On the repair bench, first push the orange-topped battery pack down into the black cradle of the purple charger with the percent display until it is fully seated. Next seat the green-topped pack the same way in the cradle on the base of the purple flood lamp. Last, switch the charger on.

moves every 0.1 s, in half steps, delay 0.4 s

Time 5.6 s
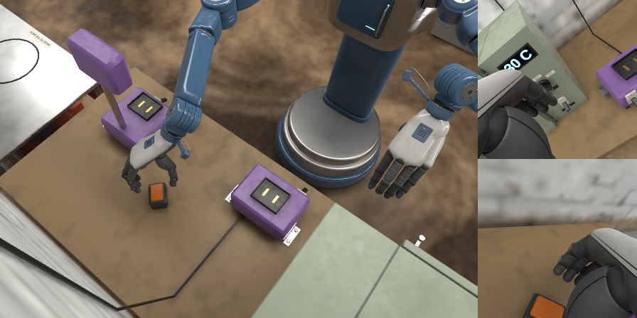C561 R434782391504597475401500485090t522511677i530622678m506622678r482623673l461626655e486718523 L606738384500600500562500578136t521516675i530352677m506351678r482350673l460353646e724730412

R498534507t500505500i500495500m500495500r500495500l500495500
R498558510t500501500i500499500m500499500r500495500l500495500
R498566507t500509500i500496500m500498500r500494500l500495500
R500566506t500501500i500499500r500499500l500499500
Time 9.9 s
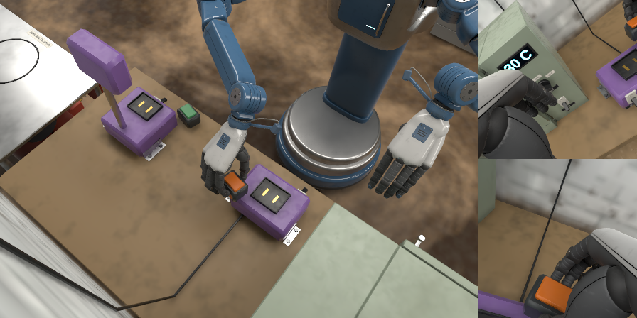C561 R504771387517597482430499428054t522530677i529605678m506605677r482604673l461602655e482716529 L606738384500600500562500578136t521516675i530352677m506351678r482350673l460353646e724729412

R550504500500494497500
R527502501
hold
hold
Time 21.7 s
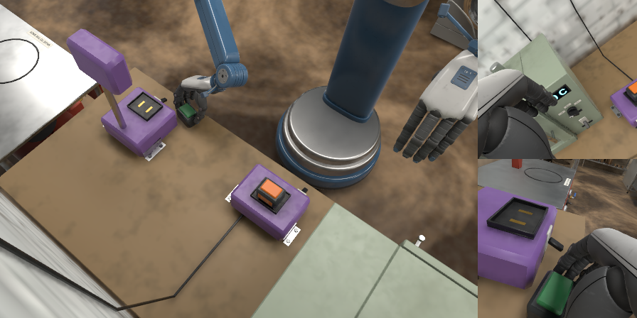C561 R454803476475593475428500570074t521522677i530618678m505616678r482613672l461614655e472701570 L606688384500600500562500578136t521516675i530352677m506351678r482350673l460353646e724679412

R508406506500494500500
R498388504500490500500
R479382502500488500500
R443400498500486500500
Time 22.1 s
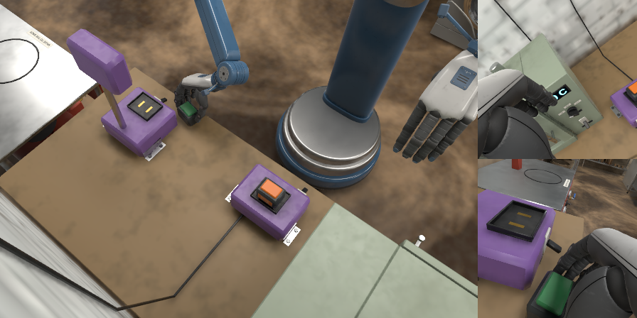C561 R456796477475593475428499569074t521522677i530618678m505616678r482613672l461614655e470697572 L605688384500600500562500578136t521516675i530352677m506351678r482350673l460353646e724679412

R408428497500486500500
R383462494500486500500
R377484494500486500500
R388500495498488501500
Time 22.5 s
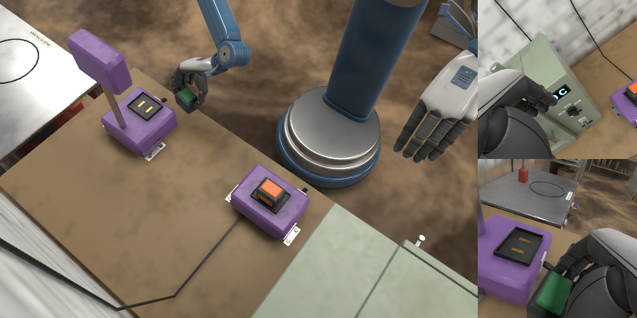C561 R452774477477593473423499563074t521522677i530618678m505616678r482613672l461614655e465686578 L606688384500600500562500578136t521516675i530352677m506351678r482350673l460353646e724679412

R407504498498492501500
R431506498497496503500
R450504500497498503500
R476502502
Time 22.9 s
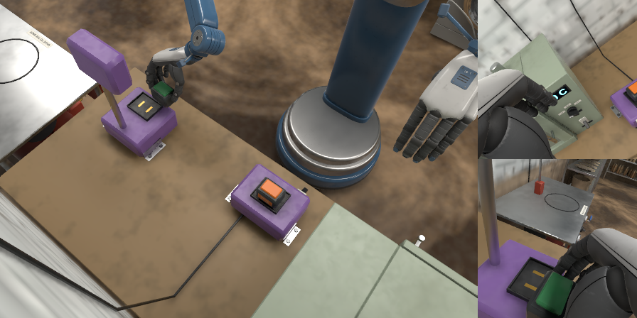C561 R431770475480594472417500556074t521522677i530618678m505616678r482613672l461614655e463680583 L605688384500600500562500578136t521516675i530352677m506351678r482350673l460353646e724679412

hold
hold
hold
hold
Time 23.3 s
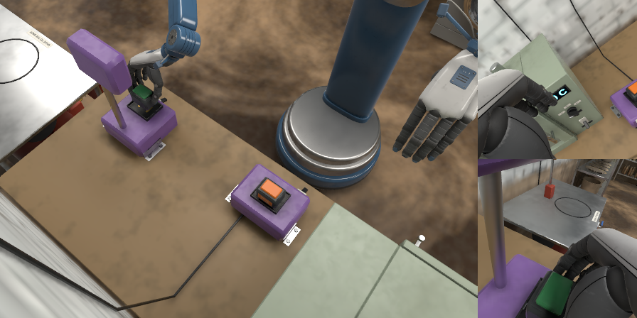C561 R417772474482594470415500553074t521522677i530618678m505616678r482613672l461614655e463680584 L605688384500600500562500578136t521516675i530352677m506351678r482350673l460353646e724679412

hold
hold
R503496500
hold
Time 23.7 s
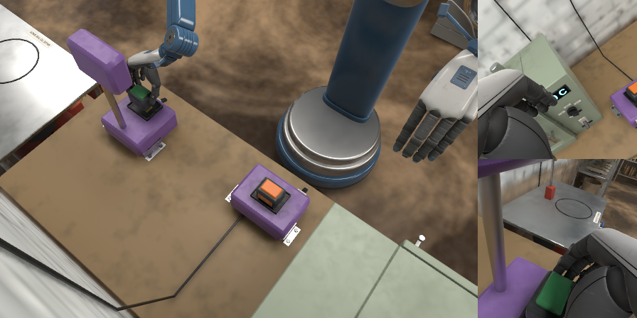C561 R417772474481593470415500553074t521522677i530618678m505616678r482613672l461614655e463681584 L605688384500600500562500578136t521516675i530352677m506351678r482350673l460353646e724679412

L503498503
hold
R501504504
R502516506
R502528506
R503534503
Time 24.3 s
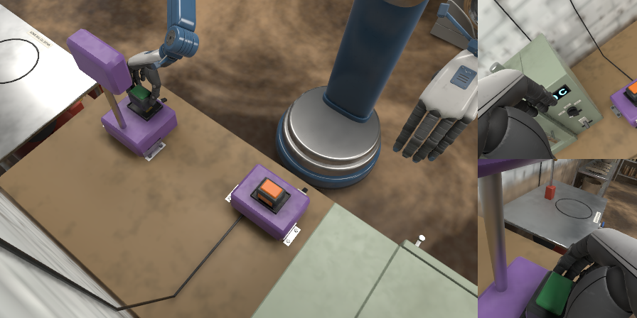C561 R417772474481593470415500553074t521522677i530618678m505616678r482613672l461614655e463681583 L605688384500600500562500578136t521516675i530352677m506351678r482350673l460353646e725679412

R501532502
R501526502
R501516502
R503516503
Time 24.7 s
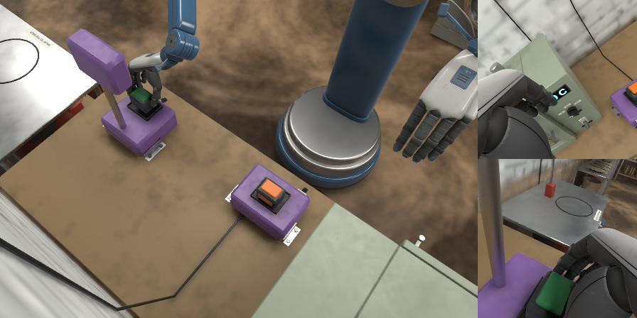C561 R417778474481593470415500553074t521522677i530618678m505616678r482613672l461614655e464683583 L605688384500600500562500578136t521516675i530352677m506351678r482350673l460353646e725679412

R501514502
hold
hold
hold
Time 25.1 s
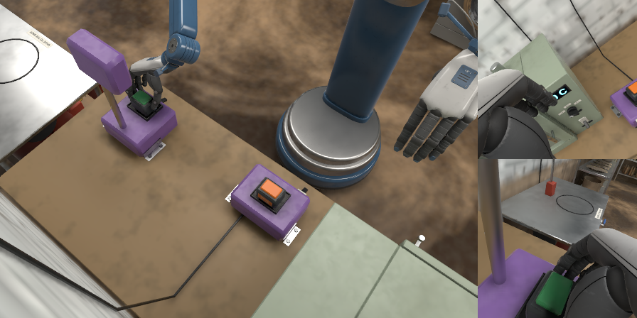C561 R417780474480593469415500553074t522522677i530618678m506616677r482613672l461614655e464685582 L606688384500600500562500578136t521516675i530352677m506351678r482350673l460353646e724679412

hold
R503510503t501519497i499487499m500495499r500498500
R503506503t499500500i500499500m500499500r500499500
R503504503t500499500i500501500m500501500r500501500l500501500
R503502503
Rt500501500i500501500m500501500r500502500l500502500
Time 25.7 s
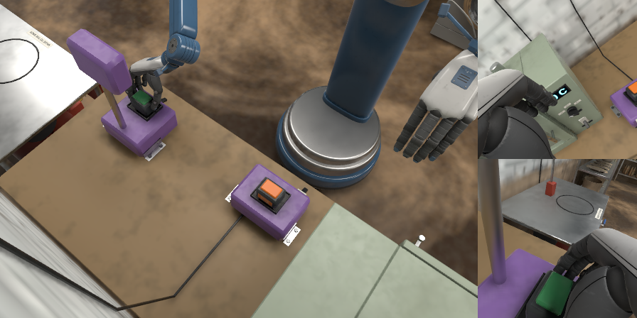C561 R417780474480593470415500553074t522522677i530618678m506616677r482613672l461614655e464685582 L606688384500600500562500578136t521516675i530352677m506351678r482350673l460353646e724679412

Rt500499500i500501500m500501500r500502500l500502500
Rt500496500i500505500m500505500r500506500l500505500
Rt499488500i500509500m500510500r500509500l500508500
Rt499487500i500510500m500511500r500511500l500511499
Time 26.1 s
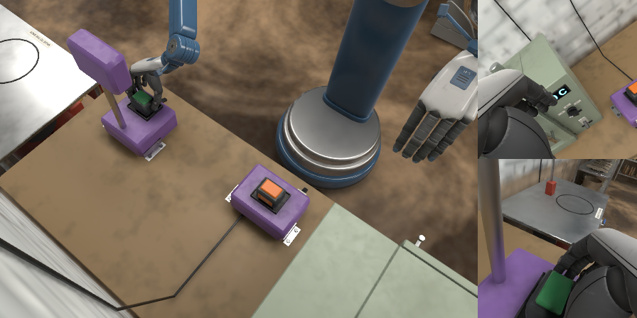C561 R417781474481593470415500553079t522519677i530620678m506618677r482614672l461616655e464685582 L605688384500600500562500578136t521516675i530352677m506351678r482350673l460353646e724679412

Rt499489500i500507500m500508500r500509500l500509499
R500496503t500495500i500503500m500503500l500505499
Ri500499500m500500501l500502499
Rm500498501l500502499
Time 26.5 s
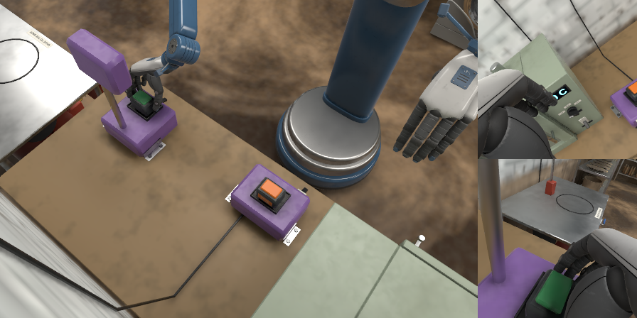C561 R417781474481593470415500553097t521509677i530629678m506627677r482623672l461625655e464685582 L605688384500600500562500578136t521516675i530352677m506351678r482350673l460353646e724679412

Ri500497500m500498500
Rl500501500
Rt500501500
R500494503 L500510506497502500500
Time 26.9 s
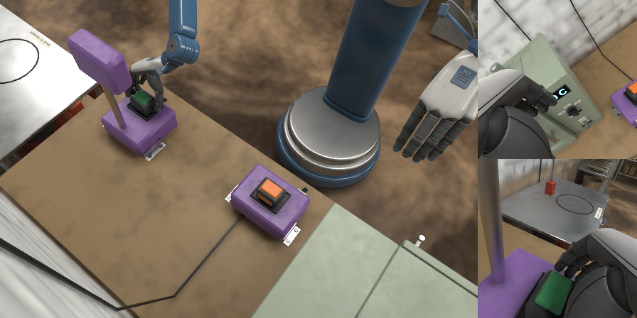C561 R417781474481593470415500553104t521504677i530630678m506629678r482628672l461631653e464685582 L605688384500600500562500578136t521516675i530352677m506351678r482350673l460353646e724679412

R500486503 L493530511493508498500
R501476502 L489554517486514496500
R503468503 L485576523479520494500
R503462503 L482590528474526491500
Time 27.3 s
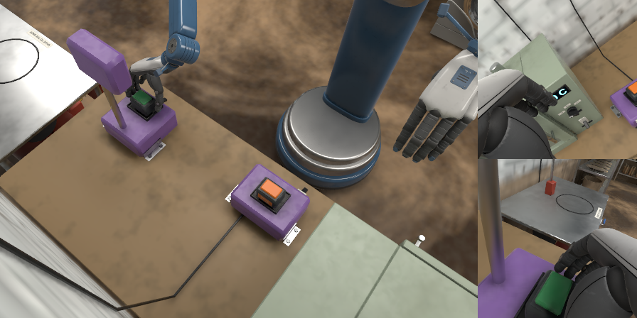C561 R417780474481593470415500553102t521505677i530629678m506628678r482628672l461631653e464684582 L605689384501600499563501577136t521516675i530352677m506351678r482350673l460353646e725679413

R500456503 L482596531470532489500
R501454502 L482596531467534489500
R501454502 L482594528467534489500
R501454502 L484590527467534489500
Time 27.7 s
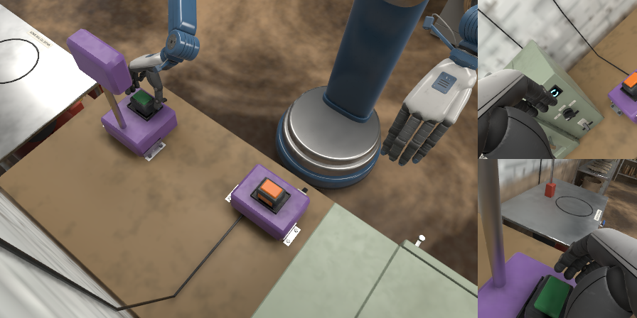C561 R417773474481593470415500553102t521505677i530629678m506628678r482628672l461631654e463682584 L602706388505598483575508566136t521516675i530351677m506351678r482350673l460353646e728684415

R500452500 L485588526467534489500
R501454502 L486586527468534490500
R503454503 L488586526468534490500
R501454502 L488588526467534489500e511530517
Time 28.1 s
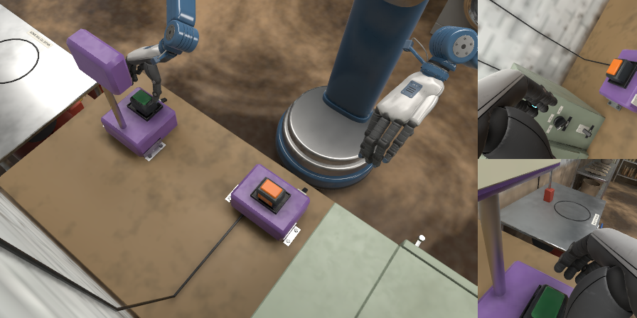C561 R417765474481593470415500553102t521505677i530629678m506628678r482628672l461631654e462678585 L598722391507592461588513546136t521516675i530351677m506351678r482350673l460353646e730690419

R501452502 L488588526467534489500
R501454502 L488590523467534489500
R501454502 L488594523467536489500
R501454502 L487600522467536489500
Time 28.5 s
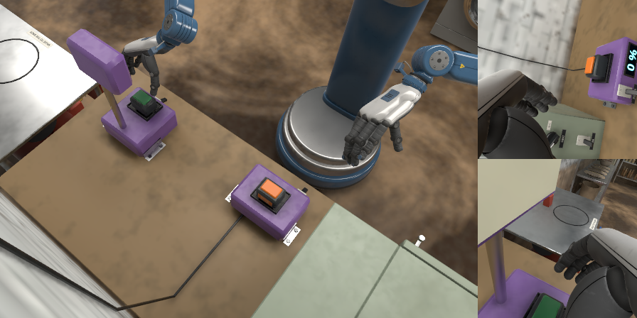C561 R417756474481593470415500553102t521505677i530629678m506628678r482628672l461631654e461674587 L594740395503579439597512520136t521516675i530351677m506351678r482350673l460353646e733697423

R501454502 L486606520467534489500
R501456502 L483606514470532489500e489544517
R501460502 L482600507474528491500e483540514
R501468502 L482584497482520494500
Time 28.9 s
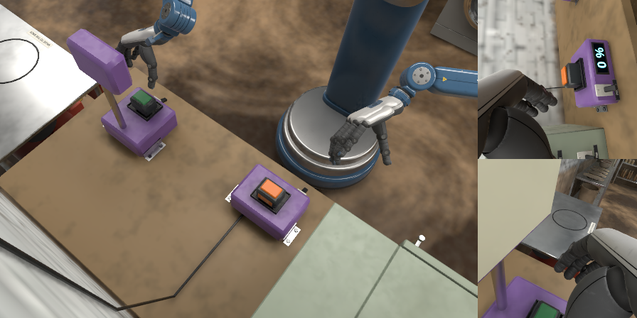C561 R417747474481593470415500553102t521505677i530629678m506628678r482628672l461631654e461671588 L591759398492562422600505493136t521516675i530351677m506351678r482350673l460353646e735704427

R501474502 L485566492489512496500
R501482502 L489540491496506498500
L496516495
hold
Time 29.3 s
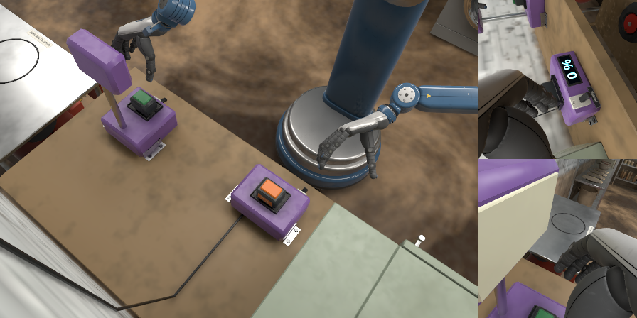C561 R417739474481593470415500553102t521505677i530629678m506628678r482628672l461631654e461668589 L586778399480547414596495474136t521516675i530351677m506351678r482350673l460353646e732713431

hold
hold
hold
hold
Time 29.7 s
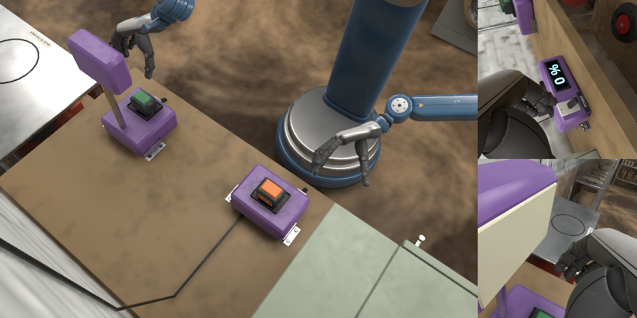C561 R417737474481593470415500553102t521505677i530629678m506628678r482628672l461631654e460667589 L584784398478546414596493472136t521516675i530351677m506351678r482350673l460353646e731716432

R503498500 L503500500
L504500499
hold
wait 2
Lt507496501i500496499m500499500
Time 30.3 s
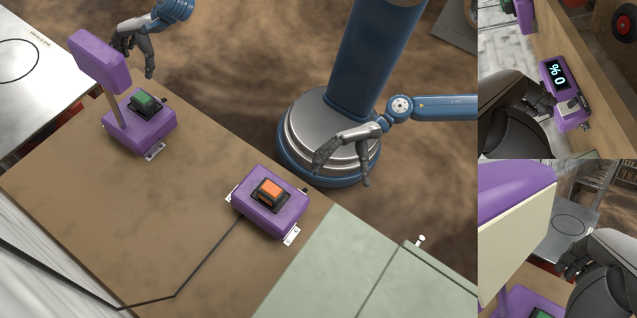C561 R417737474481593470415500553102t521505677i530629678m506628678r482628672l461631654e460667589 L584784397478546414596493472136t521516675i530351677m506351678r482350673l460353646e731716432

Lt548467502i502482492m500488499r500496499
Lt580424484i505461478m500468493r498481494l496494496
Lt574387455i507453467m500448479r496464483l492490493
Lt521377434i506463469m501454476r494455472l487480484
L501496502t480410446i504480480m501471481r495469478l487477479
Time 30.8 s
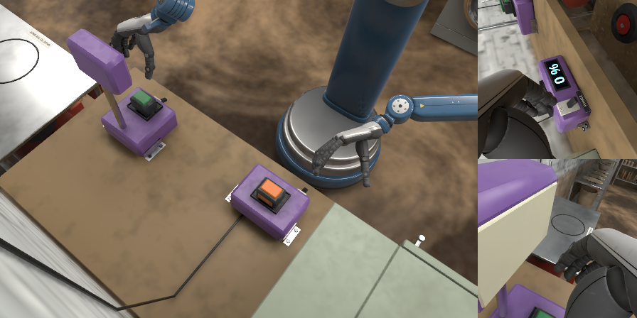C561 R417737474481593470415500553102t521505677i530629678m506628678r482628672l461631654e460667589 L585784397478546414596493472136t536508678i530347675m506348678r482349672l460353646e731716432

Lm500484486r497486488l491484484
Lt486488495i501500500m500493494l496493492
Lt493504508i502504504m500530520r501514511l499500499
Lt489515519i503522518m500614525r504571528l503531517
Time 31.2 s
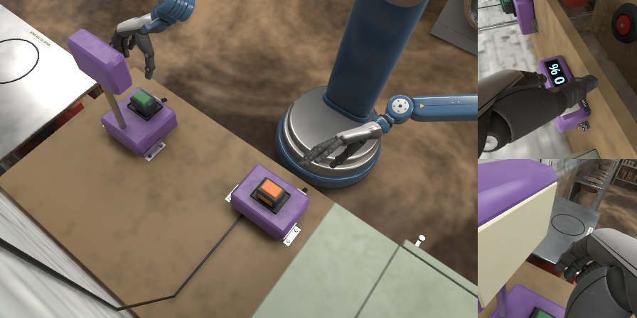C561 R417737474481593470415500553102t521505677i530629678m506628678r482628672l461631654e460667589 L584784397478546414596494472052t600370616i537302645m506292654r476302647l449336634e731716432

Lt477523521i504527520m501652470r509633495l515589510
Lt465522517i502531518m502614418r509625436l523611463
Lt467513508i501518508r502572418l516576433
Lt475505501i499512504r501515444l511525444
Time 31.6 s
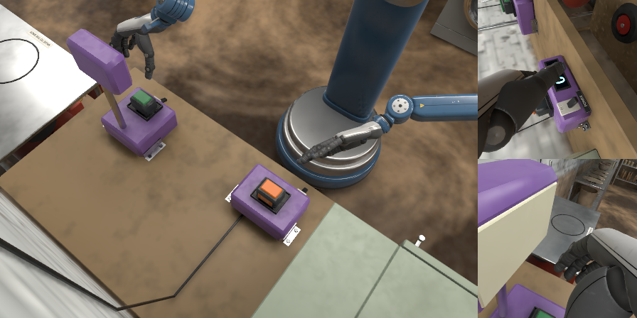C561 R417737474481593470415500553102t521505677i530629678m506628678r482628672l461631654e460667589 L584784397478546414596493472022t582364618i539311653m506329675r477323661l446339636e731716432

Lt490506494i500503501m500499491r501499481l504500478
Lt503508496r500498492l502499492
L502506499r500500497l501500497
L499518496t500504499r500500498l500500497
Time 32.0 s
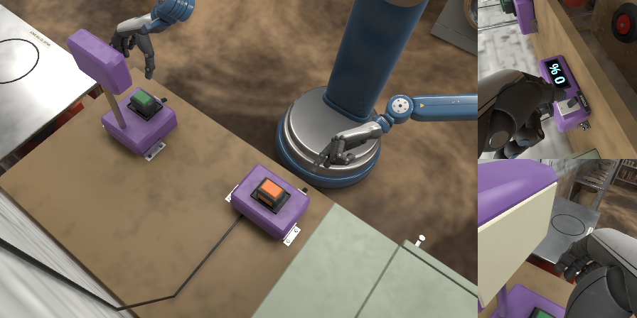C561 R417737474481593470415500553102t521505677i530629678m506628678r482628672l461631654e460667589 L584784397478546414596493472000t544379639i541343672m508443594r486448591l468448586e731716432

L497532490l500499498
L496542485t499502500l500499498
L494548484
L494550484
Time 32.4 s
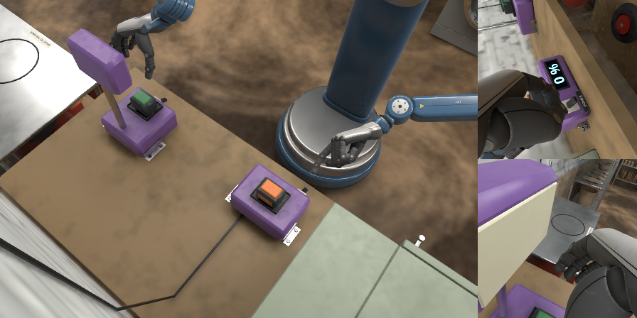C561 R417737474481593470415500553102t521505677i530629678m506628678r482628672l461631654e460667589 L584786397478546414596493472000t548388634i541344673m508443591r486447584l469448579e731717432

L492546478e476522502
L488536471
L484522466
L484510469
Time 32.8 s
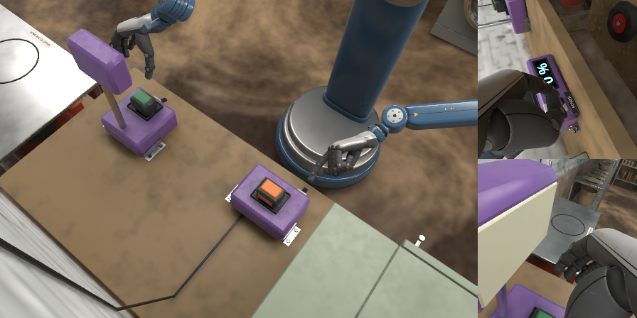C561 R417737474481593470415500553102t521505677i530629678m506628678r482628672l461631654e460667589 L583795393478546414596493472000t547389634i541344673m508443591r486447583l469447578e728722434

L489494478
L498478491
L504470502
L503466503
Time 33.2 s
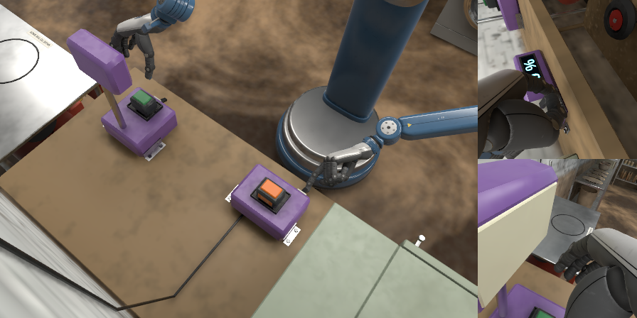C561 R417737474481593470415500553102t521505677i530629678m506628678r482628672l461631654e460667589 L579801386478546414596493472000t547389634i541344673m508443591r486447583l469447578e723725434

L501464502i496500500
L500466500
L500472500i494500499
R503498500 Li499500500
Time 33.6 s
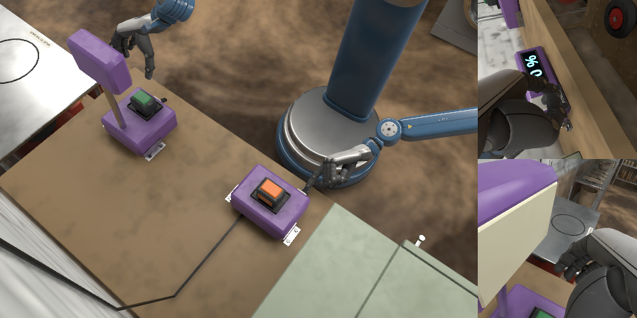C561 R417737474481593470415500553102t521505677i530629678m506628678r482628672l461631654e460667589 L579797386478546414595492471000t547389634i545344673m508443591r486447583l469447578e723722432

hold
hold
R503496503
L505496509
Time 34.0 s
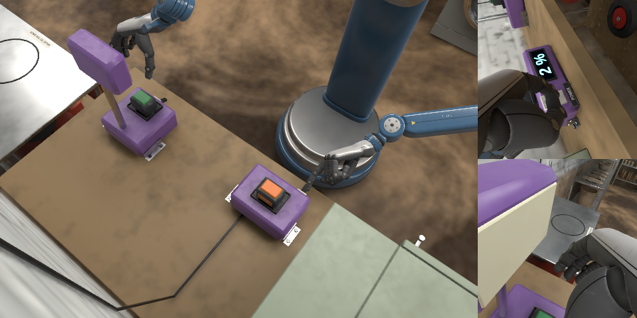C561 R417737474481593470415500553102t521505677i530629678m506628678r482628672l461631654e460667589 L579793386478546414596493472000t547389634i541344672m508443591r486447583l469447578e724720431

L512498521i498500500
L522496539
L531492555e522498510
L532476559e525488505
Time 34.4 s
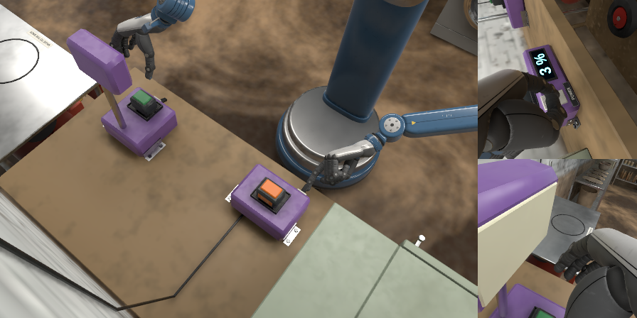C561 R417737474481593470415500553102t521505677i530629678m506628678r482628672l461631654e460667589 L579793386478546414596493472000t547389634i542344673m508443591r486447583l469447578e725720431

L531454555i501500500e526478499
L525438545
L523436536
L518444527
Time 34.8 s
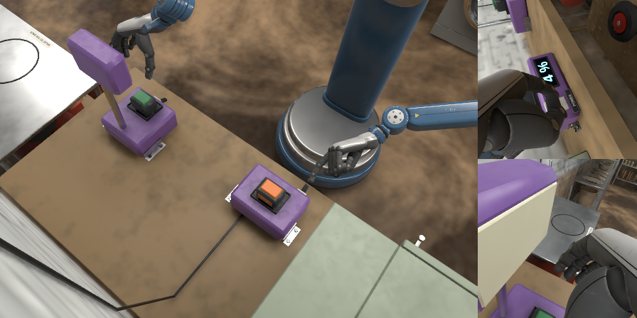C561 R417737474481593470415500553102t521505677i530629678m506628678r482628672l461631654e460667589 L585789397478546414596494472000t547389634i540344673m508443591r486447583l469447578e730718433

L513456518
L506472513
hold
L503496503
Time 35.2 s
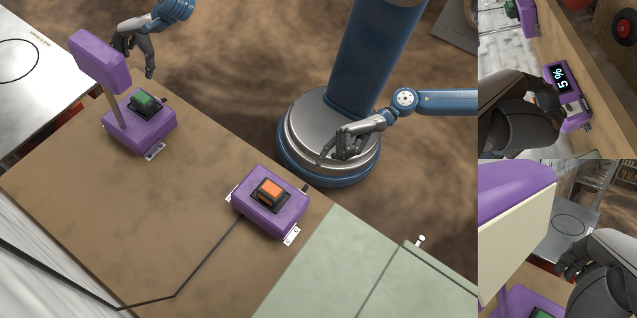C561 R417737474481593470415500553102t521505677i530629678m506628678r482628672l461631654e460667589 L589777405477546414596494471000t547389634i541344673m508443591r486447583l469447578e736712432

hold
hold
Lt500503503i499500500m500501501
Lt498522522i497502502m500504516r500503506l500500501
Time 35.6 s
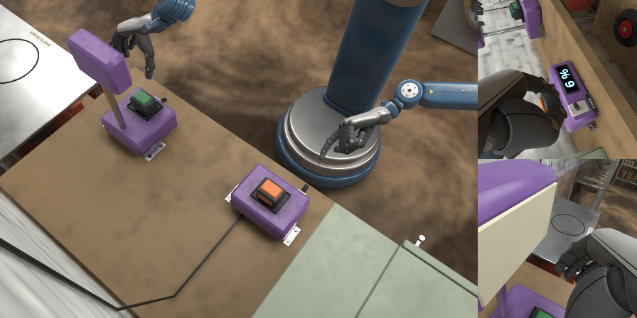C561 R417737474481593470415500553102t521505677i530629678m506628678r482628672l461631654e460667589 L590775405478546414596493472000t547389634i541344673m508443591r486447583l469447578e736711432

Lt490566544i493504503m499486557r500501540l502506519
Lt484603540i491509505m498440581r497471577l500493556
Lt482592521i492506503m498410566r496411579l494446574
Lt483564499m499424529r497411548l491400545
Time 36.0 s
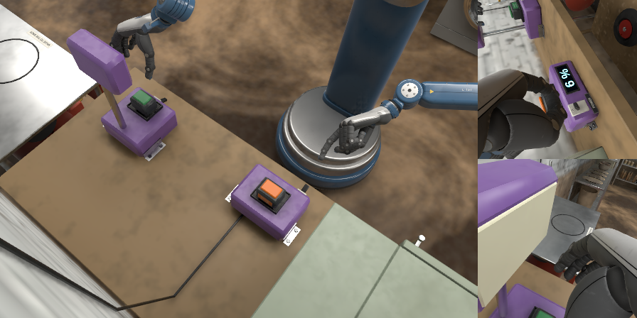C561 R417737474481593470415500553102t521505677i530629678m506628678r482628672l461631654e460667589 L590775406478546414596493472000t546394640i540344673m508445595r486448585l469447578e736711432

Lt489531493l494420513
Lt494515496m500487499r500478498
Lr500487498l499489495
Ll499493496
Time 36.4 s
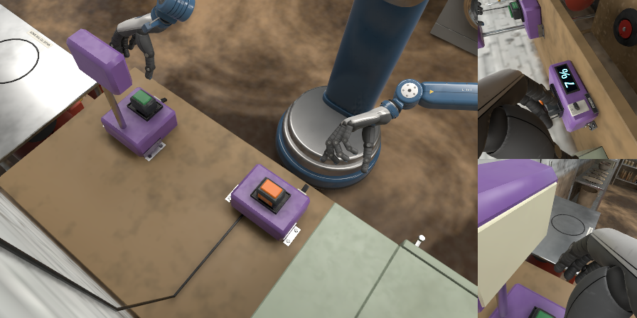C561 R417737474481593470415500553102t521505677i530629678m506628678r482628672l461631654e460667589 L590775405478546414596493472122t527501679i530352677m506364679r482376675l466397656e736711432

Lm500499500
Lr500499500
hold
hold
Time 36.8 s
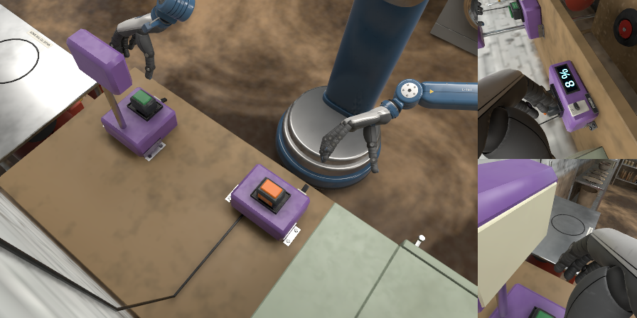C561 R417737474481593470415500553102t521505677i530629678m506628678r482628672l461631654e460667589 L590775406478546414596493472136t521515675i530353677m506352678r482351673l461355647e736711432

hold
hold
hold
hold
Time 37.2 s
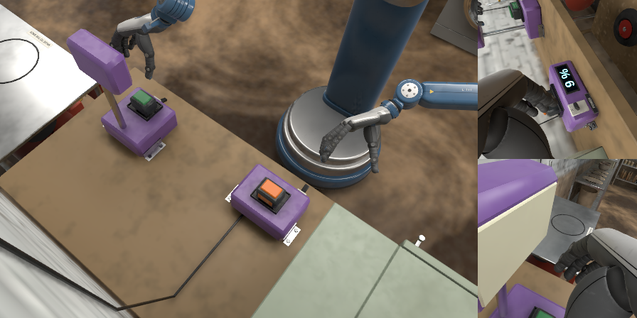C561 R417737474481593470415500553102t521505677i530629678m506628678r482628672l461631654e460667589 L590775405478546414596493472136t521516675i530353677m506351678r482350673l461356648e736711432

hold
hold
hold
hold
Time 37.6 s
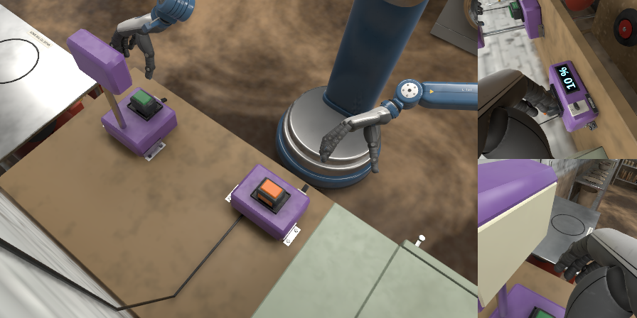C561 R417737474481593470415500553102t521505677i530629678m506628678r482628672l461631654e460667589 L590775405478546414596493472136t521516675i530353677m506351678r482350673l461356648e736711432

hold
hold
hold
hold
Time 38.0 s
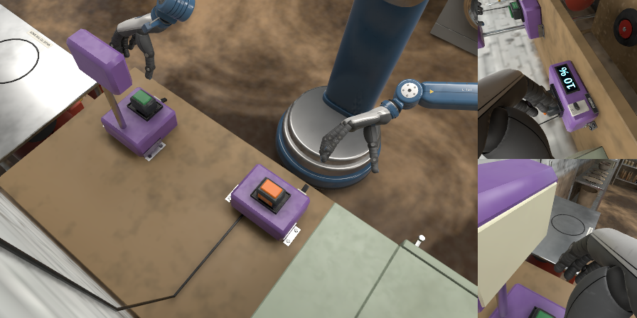C561 R417737474481593470415500553102t521505677i530629678m506628678r482628672l461631654e460667589 L590775405478546414596493472136t521516675i530353677m506351678r482350673l461356648e736711432

done
